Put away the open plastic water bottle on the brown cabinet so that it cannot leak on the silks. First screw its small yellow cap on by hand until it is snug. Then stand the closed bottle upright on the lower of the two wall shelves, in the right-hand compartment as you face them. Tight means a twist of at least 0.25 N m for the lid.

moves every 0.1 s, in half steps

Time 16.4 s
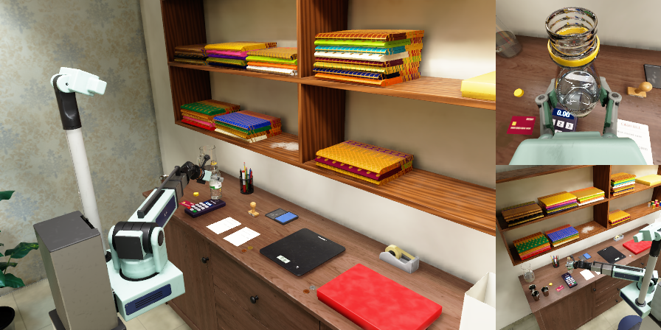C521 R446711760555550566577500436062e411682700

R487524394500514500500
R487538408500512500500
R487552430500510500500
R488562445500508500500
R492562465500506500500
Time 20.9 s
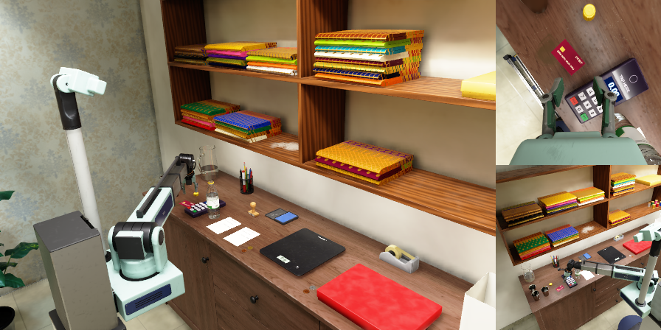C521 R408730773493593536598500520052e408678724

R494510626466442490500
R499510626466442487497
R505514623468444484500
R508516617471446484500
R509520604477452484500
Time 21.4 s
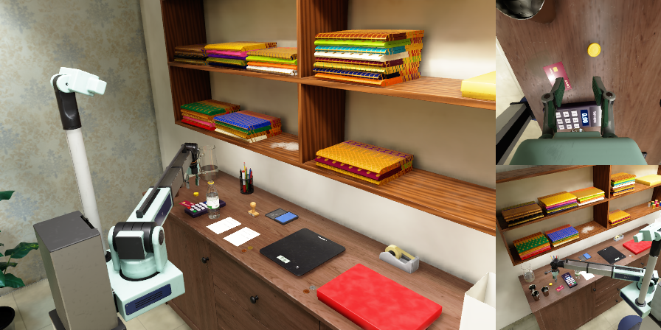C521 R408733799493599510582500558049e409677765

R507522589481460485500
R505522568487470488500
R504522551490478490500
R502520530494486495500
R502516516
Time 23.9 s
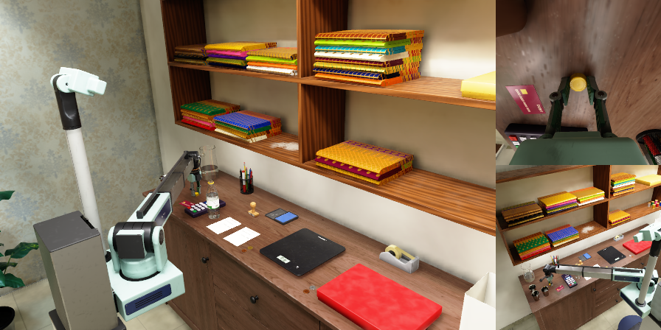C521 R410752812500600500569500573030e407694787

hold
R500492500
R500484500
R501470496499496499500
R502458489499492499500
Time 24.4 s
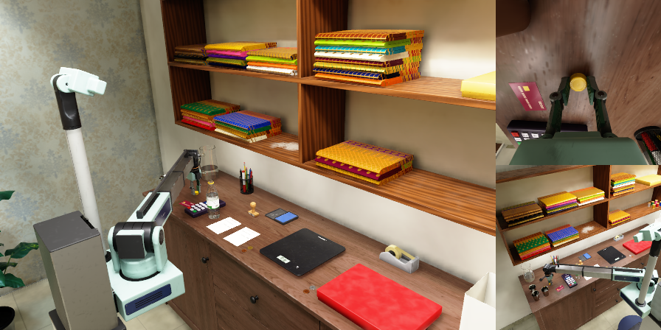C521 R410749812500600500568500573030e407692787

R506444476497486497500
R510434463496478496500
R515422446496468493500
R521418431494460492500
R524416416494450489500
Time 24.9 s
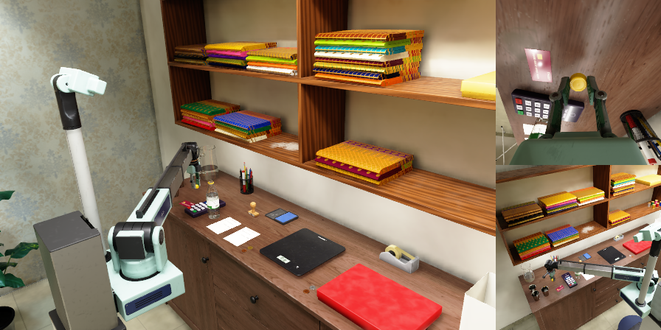C521 R412736804504600498555500584030e408680780

R528416406494444489500
R531418400494438486500
R534416397495436485500
R534416397497436486500
R535416399498436484500
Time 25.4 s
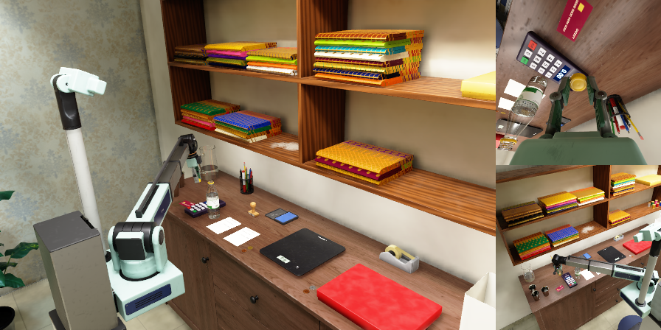C521 R419716781515599499509499600030e408664759

R538416401500436486500
R538416401500436486500
R540416403501436487500
R540422403502434486500
R542430403504434487500
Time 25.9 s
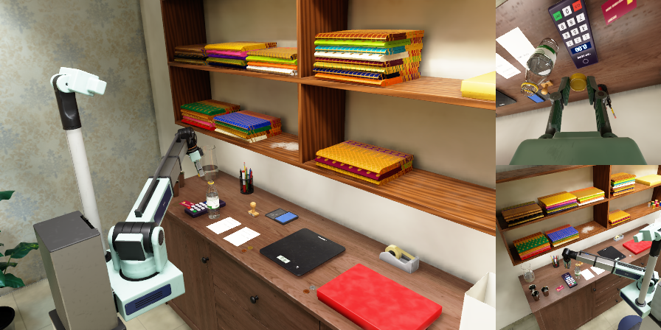C521 R427699760523597509463500593030e410650733

R542440403507436487500
R542456405507440490500
R540472411507444490500
R536488424505452491500
R529500437505460494500
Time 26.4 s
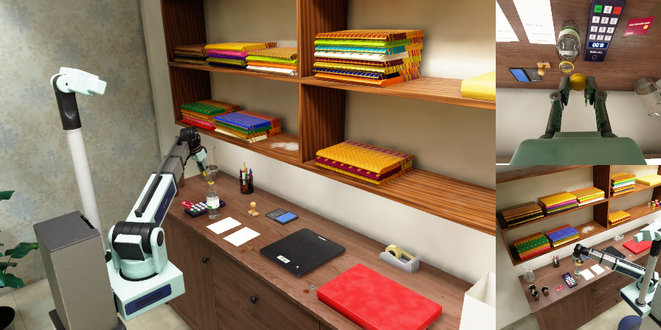C521 R436691741523594524429500570030e417645706

R524510454504470496500
R517514467503478497500
R511514483
R504512493
R501510499
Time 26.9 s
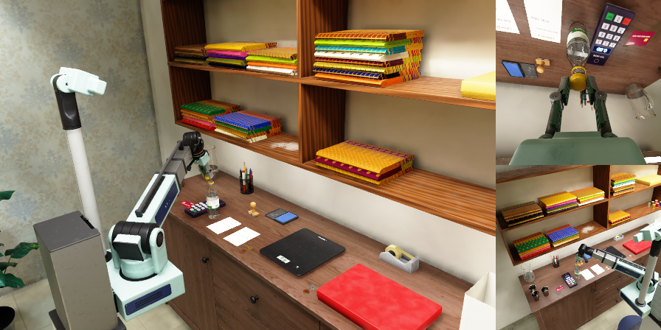C521 R438694736521594528420500561030e420647697

R500506500
hold
hold
R501504501
R503508503
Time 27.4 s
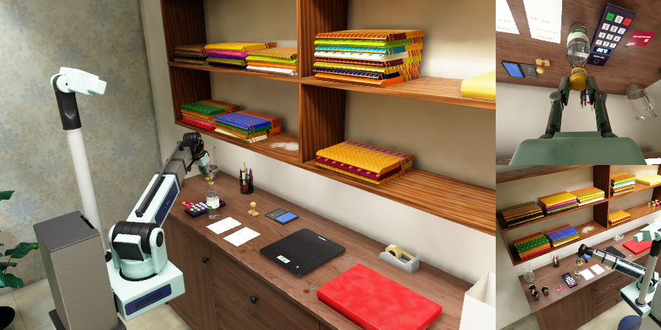C521 R438695736521594528421500561030e420648697

R504516507
R506520508
R507522510
R507518510
R509512511
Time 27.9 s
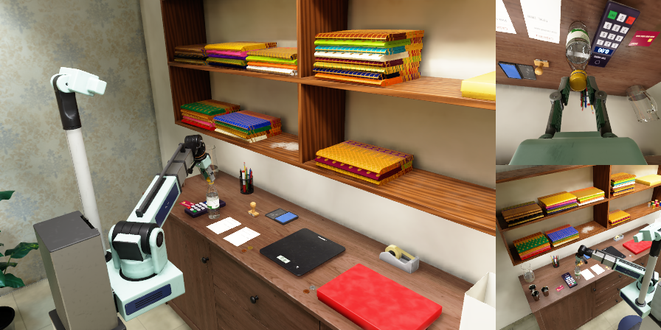C521 R440699738521594528421500561030e421651698

R507506513
R507504513497498503500
R507504510493498504500
R506504508489500509500
R503504506483500512500
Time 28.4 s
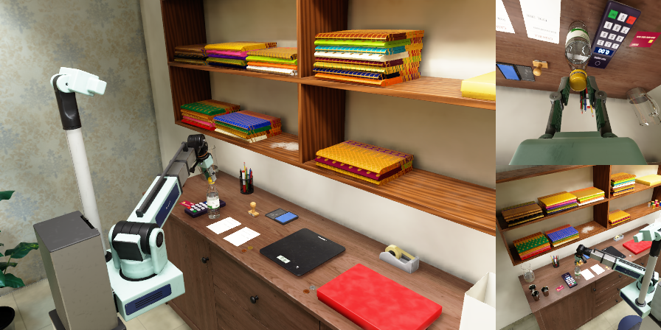C521 R441700740518595524420500560030e424651702

R502504504479500516500
R503502503474500519500
R503502503472500521500
R503502503472500521500
R501502501478500518500
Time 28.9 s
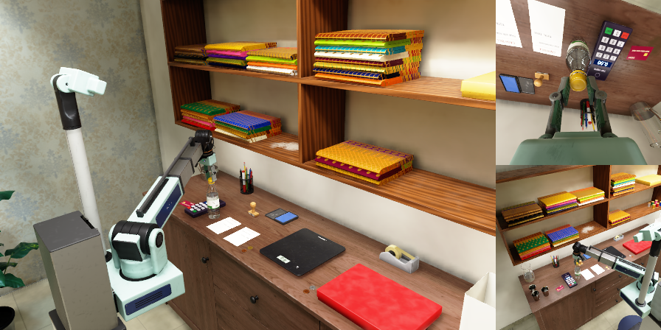C521 R442700740506599508420500560030e431649713

R500504500482500513500
R499506499
R499506499
hold
hold
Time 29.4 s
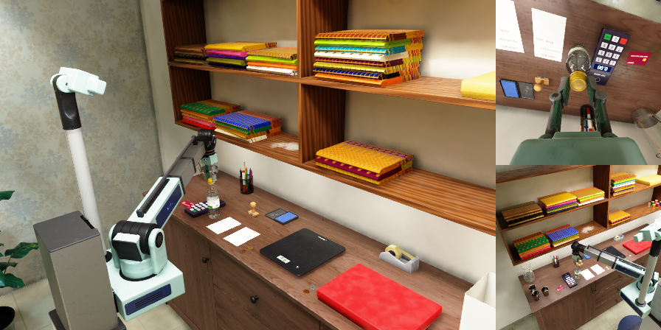C521 R442701741501600501420500560030e434649717

hold
R500506497499520501500
R500510497499552501500
R500512497499582501500
R499512499499600501500
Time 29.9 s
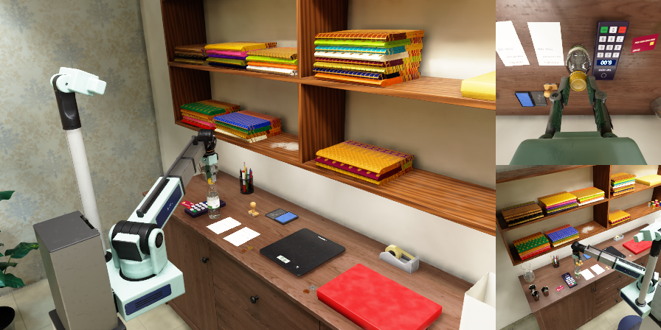C521 R442701740501600501436500577030e434649717

R499514499497608503500
R499514499497610503500
R499514499499608501500
R497514497499608501500
R497514497499608501500
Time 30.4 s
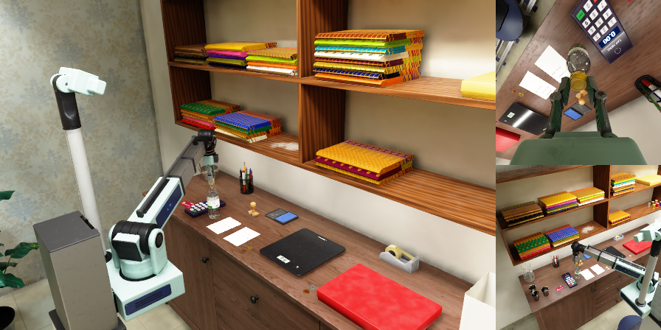C521 R442701740501600500515500599030e434650717

R497514497500610503500
R499514499500610503500
R499514499500608503500
R499514499500608503500
R497514500500608503500
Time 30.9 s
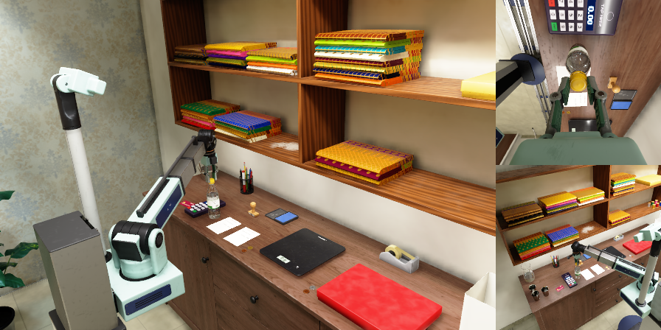C521 R442701740501600500580499560030e434650717

R496514499500610503500
R497514500500610503500
R497514500501608501500
R497514500501608501500
R497514500501608501500
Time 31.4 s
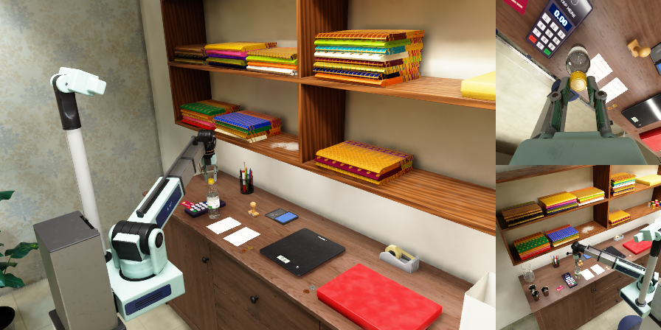C521 R442701740501600500599499486030e434650717

R497516500501610501500
R499516501501610501500
R499514501501608501500
R499514501500608500500
R499514501500608500500
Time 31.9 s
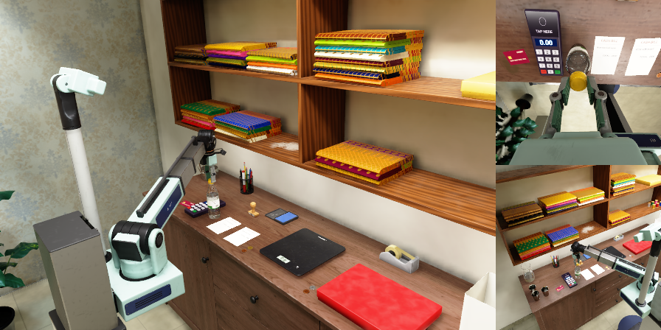C521 R441701740500600500561500420030e434650717

R499514501500610500500
R499514501500590500500
R499514501500558500500
hold
hold
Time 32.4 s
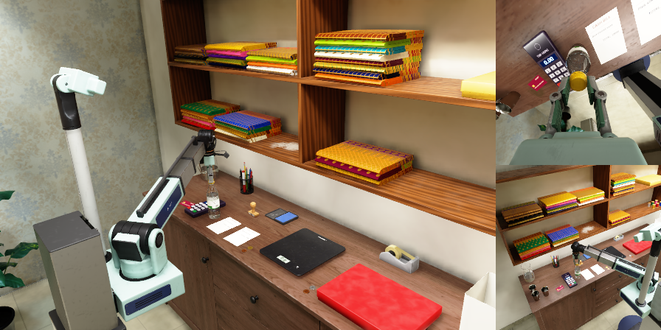C521 R441701740500600500517500401030e434650717

hold
hold
R500518500500516500500
R500522500500542500500
R500526500500566500500
R499528501500580500500
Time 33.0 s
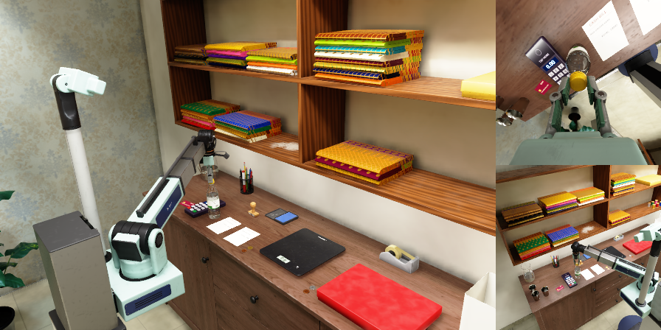C521 R441701740500600500498500400030e434650717

R499530501500580500500
R499530501500570500500
R499532501500560500500
R499532501500556500500
R500532503500554500500
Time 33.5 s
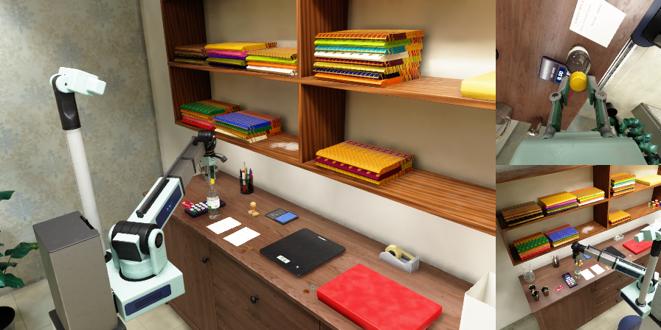C521 R441701740500600500455500411030e434650717

R499532504500554500500
R500532506500554500500
R503532506500554500500
R503532506500554500500
R503532506500554500500
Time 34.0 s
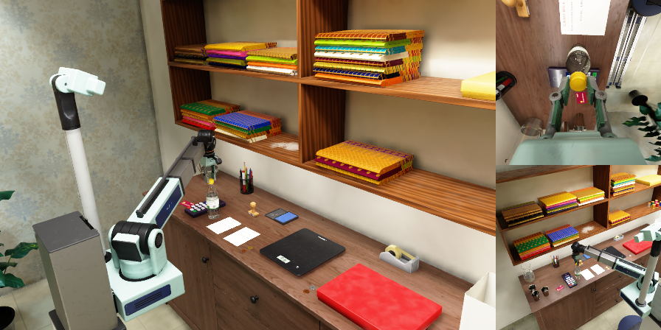C521 R441701740500600500423500436030e434650717

R504532504500546500500
R503530503
hold
R501530501499506499500
hold
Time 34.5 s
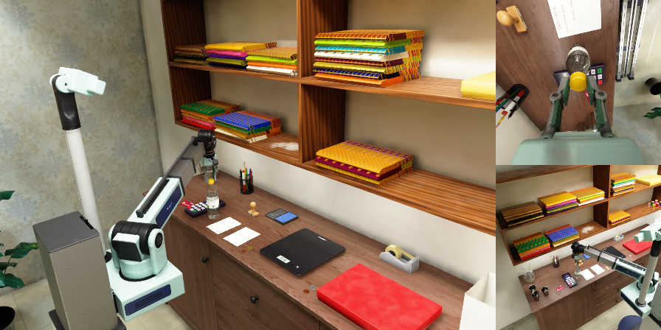C521 R441702740500600500412500452030e434650717

hold
R503502503
R501502501500502500532
R503502500500502500500
hold
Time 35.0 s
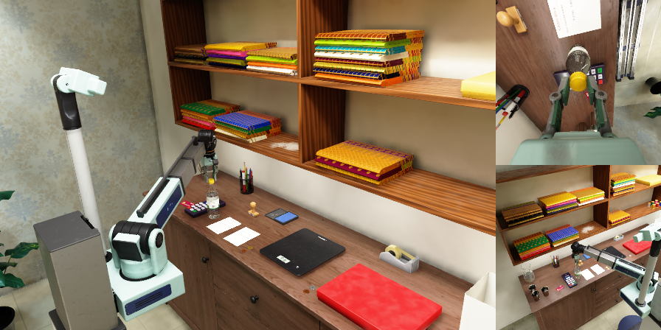C521 R441702741499600500412499453030e434650717

hold
hold
hold
hold
hold
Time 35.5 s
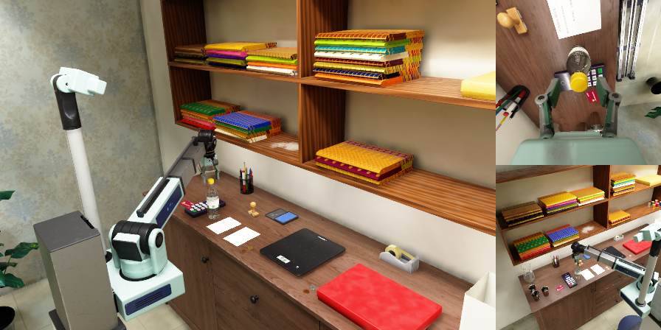C521 R441702740500600500412500453062e434650717

R499494501499500499504
R499486501499498499511
R496476504497492497500
R496472507493486496518
R492468509488476492500
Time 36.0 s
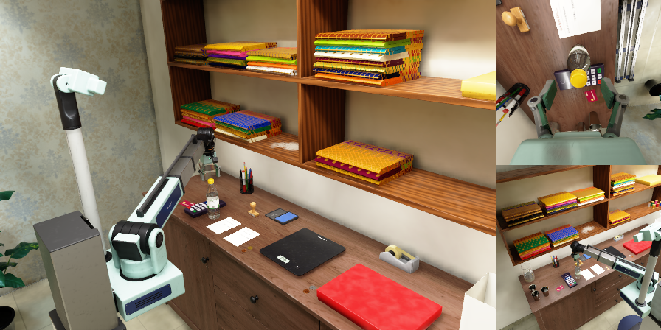C521 R441698741501600499413500450082e433647718

R489470512484466491506
R483478509481454485500
R483488506477446481500
R480506503477438475500
R479520499478434471504
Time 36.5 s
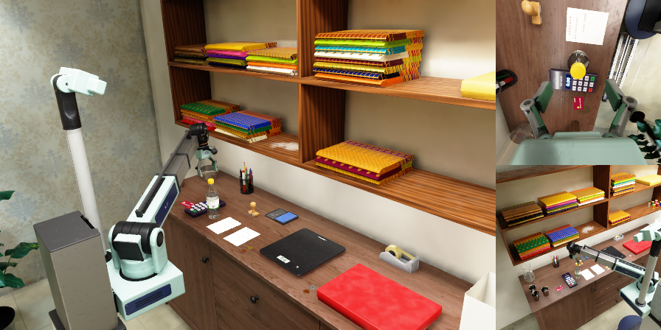C521 R438694743515598487434500425088e424645726

R479536494479432467500
R480544489481432465500
R480550486485432464500
R480552486489432462503
R480552484495430462500
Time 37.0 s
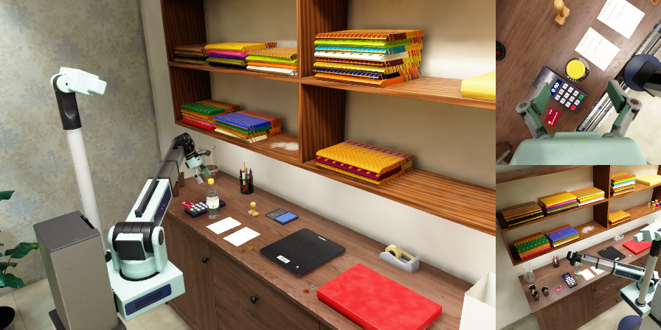C521 R434702741542590488473500404094e405657722

R482554481497430462500
R484554476500432462500
R486556471506432462500
R488554466510432463500
R489554462513432463500
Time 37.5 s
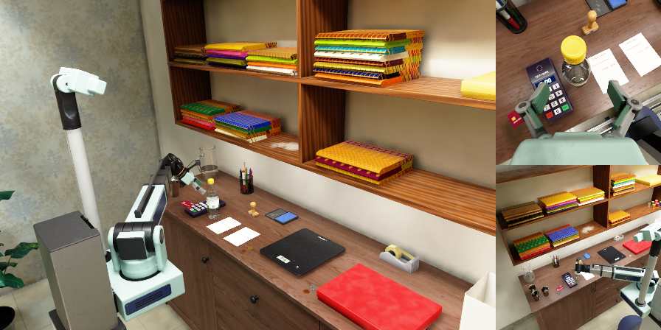C521 R430715736566572519528500404095e392675700

R490552461515436467500
R490550463516442471500
R492542468516452477500
R494534475515460481500
R495524482511470488500
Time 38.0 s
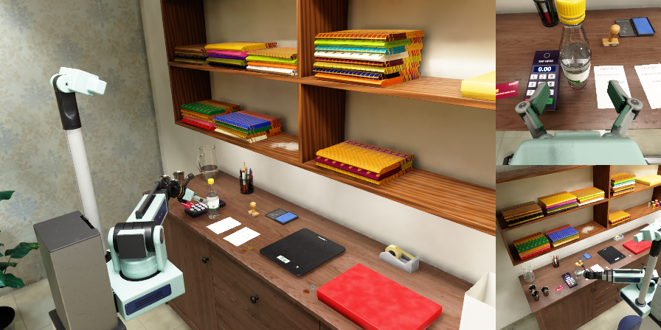C521 R429725728565554553564499423095e391692673

R495516487507480493500
R497508492504490496500
hold
hold
hold
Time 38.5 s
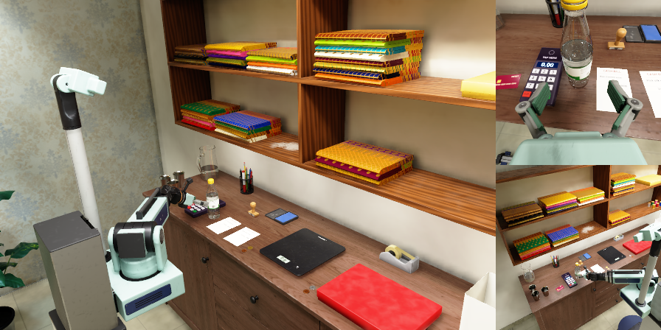C521 R428727726562550561570499429095e392696667

R506502508
R515504517
R531508532
R544510544500500500497
R552512552
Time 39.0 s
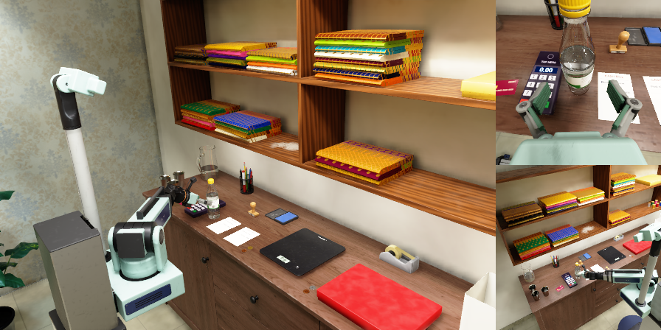C521 R433728732562550561570499429092e395696671

R555510555500500500492
R550508549
R542504540
R531502529
R520500519
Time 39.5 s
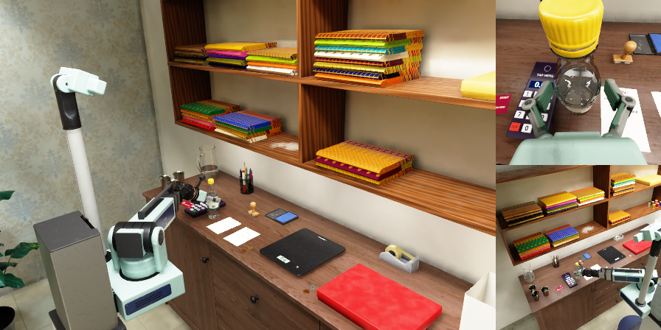C521 R442729741562550561570499429086e403698681

hold
R504500504500500500497
R500500500
R500500500500500500472
hold
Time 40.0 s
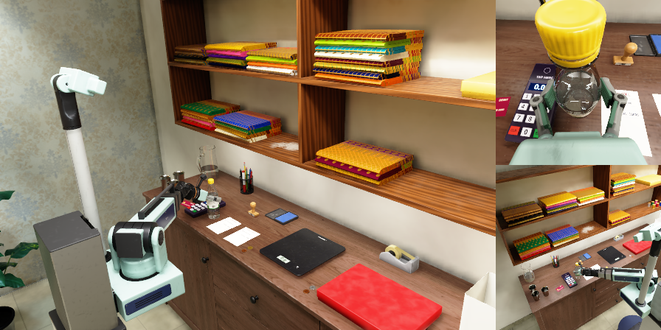C521 R443729742562550561570499429063e404698683

hold
hold
hold
hold
E492500
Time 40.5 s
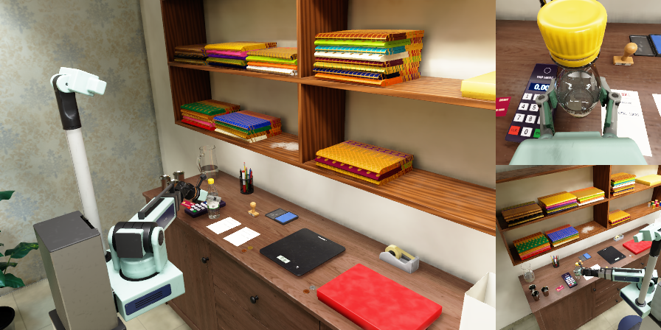C521 R443729742562550561570499429061e404698683

E469501
E436502
E403502
E381503
E375503
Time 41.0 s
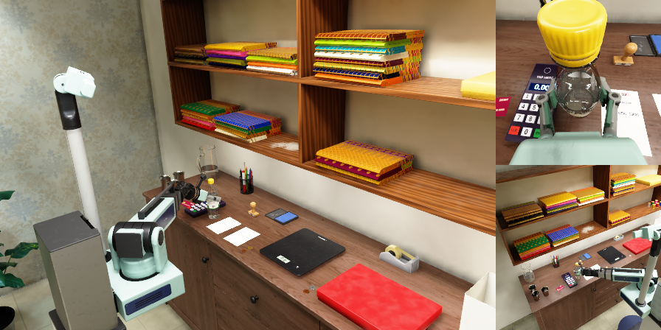C521 R443729742562550561570499429061e404698683

E388503
E417502
hold
hold
hold
